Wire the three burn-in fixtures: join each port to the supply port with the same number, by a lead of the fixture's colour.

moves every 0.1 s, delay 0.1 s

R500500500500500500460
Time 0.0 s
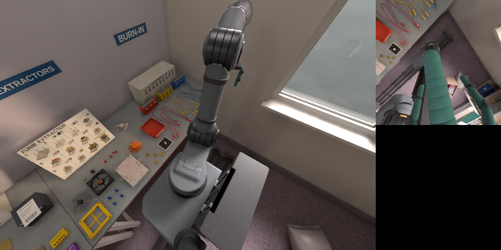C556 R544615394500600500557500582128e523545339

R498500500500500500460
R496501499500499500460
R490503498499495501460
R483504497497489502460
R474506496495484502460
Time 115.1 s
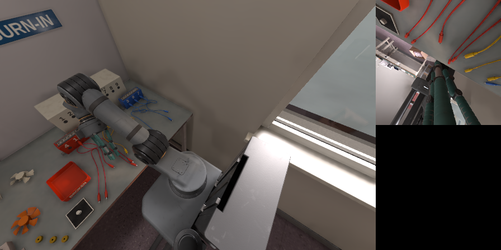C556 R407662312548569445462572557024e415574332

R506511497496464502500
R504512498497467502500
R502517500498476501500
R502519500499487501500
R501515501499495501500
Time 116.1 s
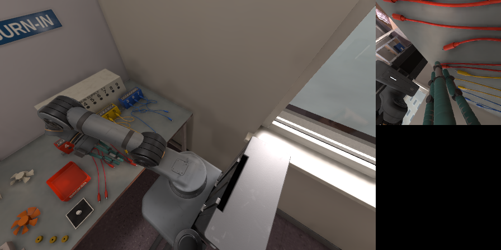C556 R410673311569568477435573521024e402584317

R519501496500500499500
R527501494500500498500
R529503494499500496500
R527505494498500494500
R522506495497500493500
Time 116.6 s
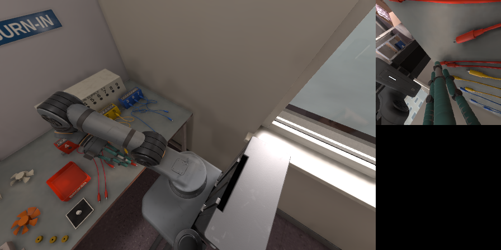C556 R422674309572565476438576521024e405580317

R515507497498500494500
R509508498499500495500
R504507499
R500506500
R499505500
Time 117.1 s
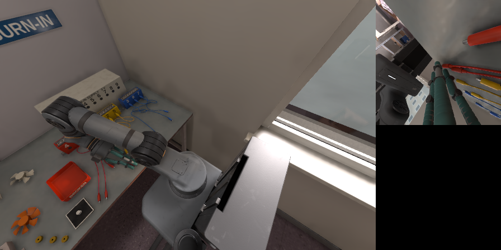C556 R428678307578558474445582519024e402585318

R498504501
R495502502
R492501503
R490500503
R489500503
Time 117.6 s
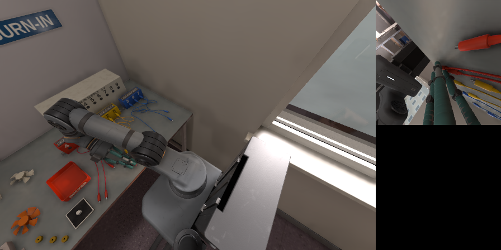C556 R426679308578558475445582519024e401588319

R491501504
R493501503
hold
hold
hold
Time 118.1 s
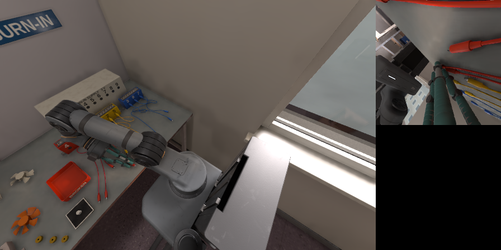C556 R422679309578558475445582519024e400590319

R498502500499502500500
R497503499499504500496
R497504499499504500500
R498504499500502500477
R498504500500500501500
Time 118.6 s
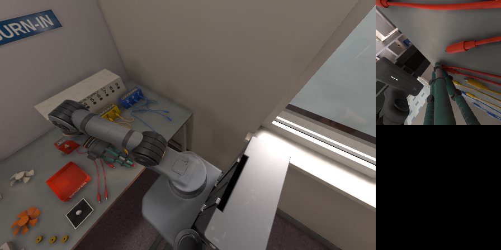C556 R421679309577557470447582521019e400591320

hold
R498505501
hold
hold
hold
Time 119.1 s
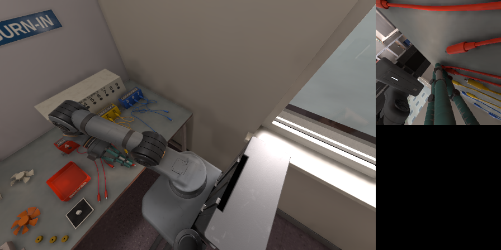C556 R421679309577557470447582521014e400592321

hold
hold
R499501501500500501500
R499497500500500500500
R499494498
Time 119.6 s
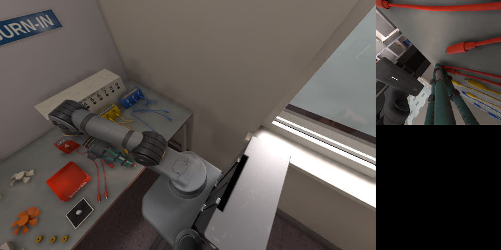C556 R421679309577557470447582521010e400591321

R499495495
R498493492
R498495490
R497500489
R497503490
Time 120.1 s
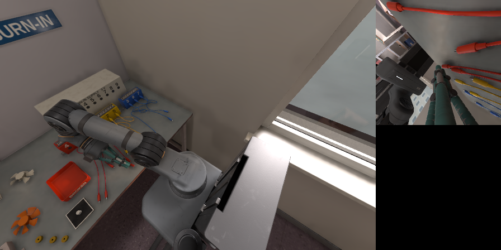C556 R420676305577557470447582521002e400589318

R497506492
R498508495
R499507497
R500505499500500501522
hold
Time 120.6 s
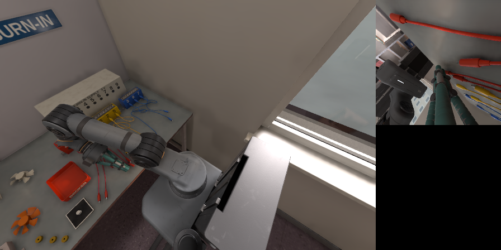C556 R419679302577557470447582521002e399591315

R500501500500500500500
hold
hold
hold
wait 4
R500497501
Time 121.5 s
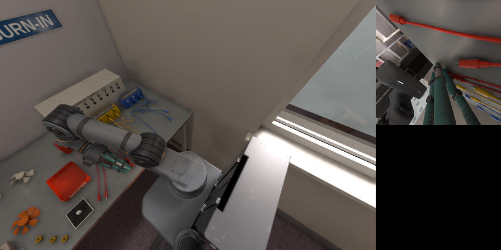C556 R419680302577557470447582521023e399592315

R497493501500500501500
R489488502501500504500
R480485504503500507500
R475487505504500509500
R475492505503500508500
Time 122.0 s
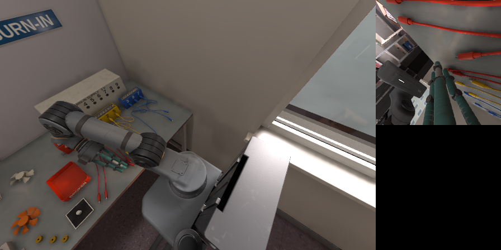C556 R415675303573562472442579522024e400586315

R482496504501500504500
R490499503
R496500501500500500500
hold
hold
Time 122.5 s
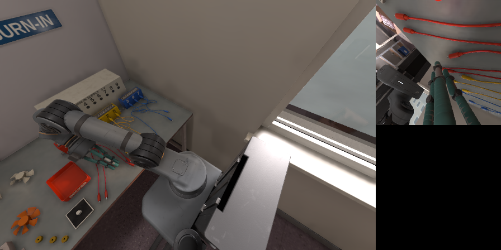C556 R406672304568568473436573524024e401585314

R502498507
R504497514501499500500
R504500516
R504503513
R502503508
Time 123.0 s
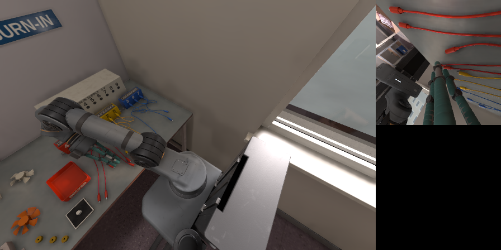C556 R407672309568568475436573524024e402585316

hold
hold
hold
R508500497
R518500495
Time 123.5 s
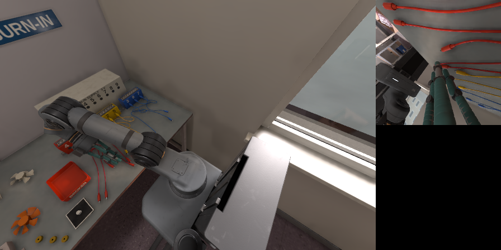C556 R408673311568568475436573524024e402585318

R524501494499500498500
R527503494498500496500
R525505495497499494500
R520506495497500493500
R514508496498500493500
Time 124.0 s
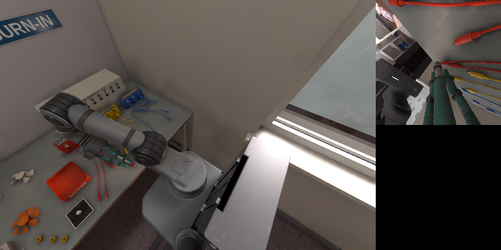C556 R421674308573563473441578521024e404582318

R508508498498500495500
R503507499
R501507500
R499506500
R498504501
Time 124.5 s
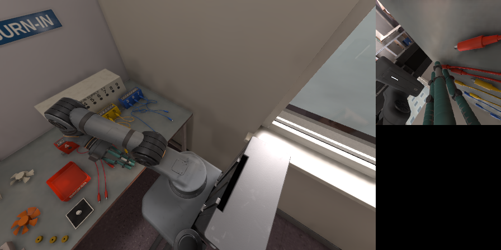C556 R424678307577558471446582520024e401588319

R496502502
R494500502
R493500503
R493500503
R493500503
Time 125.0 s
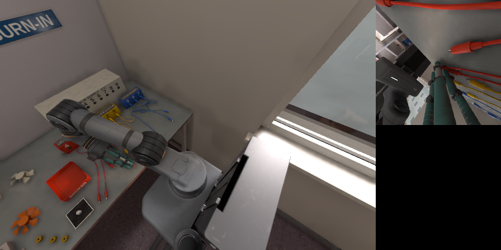C556 R422679308577558471446582520024e401590320

R495501502
R497501501
hold
hold
hold
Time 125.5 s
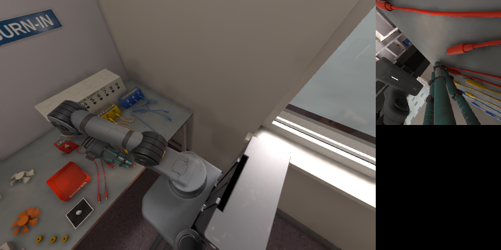C556 R420679309577558471446582520024e400591320

hold
hold
R501502499500501500500
R502502499500502500496
R502503499
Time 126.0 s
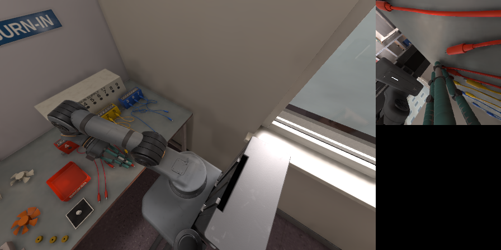C556 R420679309576558471446582521024e400591320

R500503499500501500476
R499503499
R499503500
hold
R499503500
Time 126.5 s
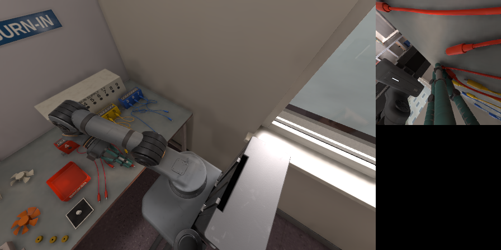C556 R420680308576557470447582522014e400592321

hold
hold
hold
R499500500
R499496500
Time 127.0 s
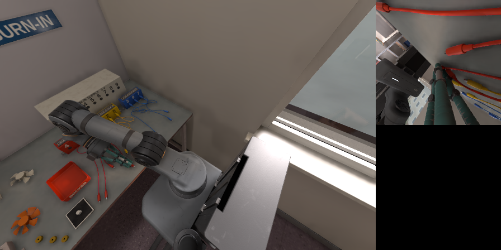C556 R420680308576557470447582522013e400592321

R500486500500503500500
R500477500501508500500
R499477501503518500500
R498481502505528500500
R497484503506535501500
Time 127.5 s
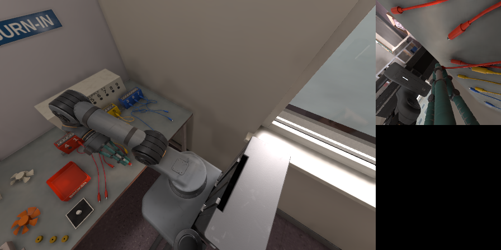C556 R420671309568560458451580535013e405584324

R495486503506536501500
R493488503507536500500
R490491504507536499500
R488492506507535498500
R487493507506534497500
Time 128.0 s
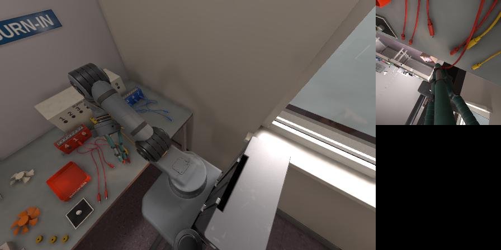C556 R416664311529567432488573567013e423569338

R484495507505535496500
R482497509504535495500
R481498511502534495500e519490499
R479499511500534496500
R478500511499533497500
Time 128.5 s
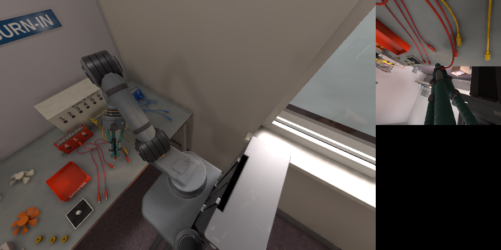C556 R406662316488572431540567563013e436560341

R477501513498533497500
R476502515496534498500
R475503514495533500500
R474503514495533502500
R474504515495533502500
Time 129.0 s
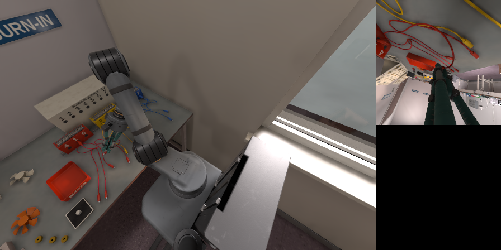C556 R393663323450568446570568521013e442559342

R474504515496532503500
R474505515496532504500
R474506515496533505500e493512482
R473506516497533505500e490516470
R473506514498533505500e486516461
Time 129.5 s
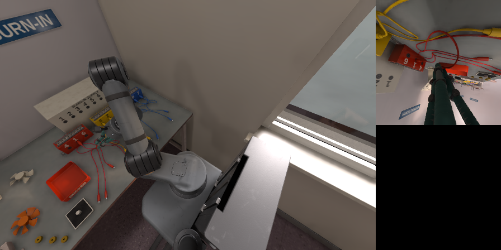C556 R379666331422560481562572470013e441563337

R474507514499533505500e481517455
R473508516499532505500e475516454
R472508517500528504500
R473508516500518502500
R475508514500508500500
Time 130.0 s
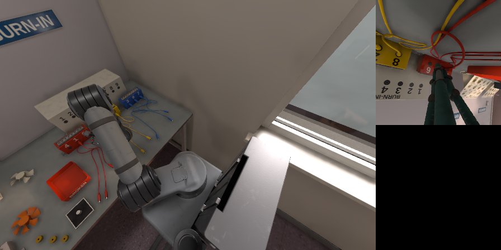C556 R365671340419553525531574440013e431572318

R483505510501502500500
R491502505
hold
hold
hold
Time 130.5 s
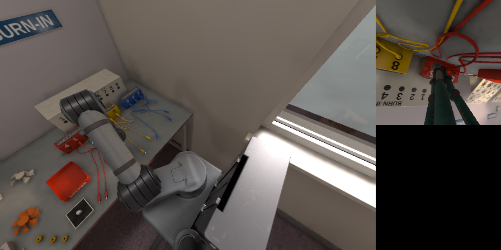C556 R359673344420553528528575440013e424576315

hold
hold
hold
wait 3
R498500501499500500500
R497500502499501499500
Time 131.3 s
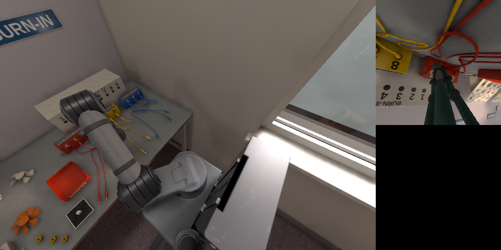C556 R358673344420553528528575440013e424576315

R495500504499501499500
R493500505499501499500
R493500505499501499500
R494500505
R494500504
